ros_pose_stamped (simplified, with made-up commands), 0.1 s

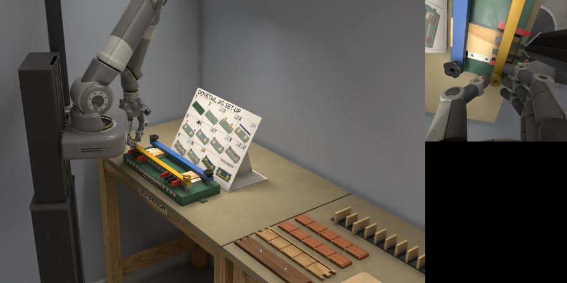R 174 323 108, 0 0 -100, -74 -67 0, 25, tips 0 -26 176, 30 22 178, 0 23 178, -30 21 178. Base. Camera 268 -1865 1053, 9 91 -40, 99 -10 0
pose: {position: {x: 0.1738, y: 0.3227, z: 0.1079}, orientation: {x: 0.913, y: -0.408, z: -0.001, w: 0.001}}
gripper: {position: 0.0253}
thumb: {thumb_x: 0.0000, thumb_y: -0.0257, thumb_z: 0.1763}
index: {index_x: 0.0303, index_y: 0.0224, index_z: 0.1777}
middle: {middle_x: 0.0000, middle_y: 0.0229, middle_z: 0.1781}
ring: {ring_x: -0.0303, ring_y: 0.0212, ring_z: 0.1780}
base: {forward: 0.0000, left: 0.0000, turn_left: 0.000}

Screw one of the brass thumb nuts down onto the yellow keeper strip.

pose: {position: {x: 0.1736, y: 0.3226, z: 0.1078}, orientation: {x: 0.913, y: -0.408, z: -0.001, w: 0.001}}
gripper: {position: 0.0092}
thumb: {thumb_x: 0.0000, thumb_y: -0.0137, thumb_z: 0.1713}
index: {index_x: 0.0303, index_y: 0.0184, index_z: 0.1767}
middle: {middle_x: 0.0000, middle_y: 0.0169, middle_z: 0.1761}
ring: {ring_x: -0.0303, ring_y: 0.0172, ring_z: 0.1760}
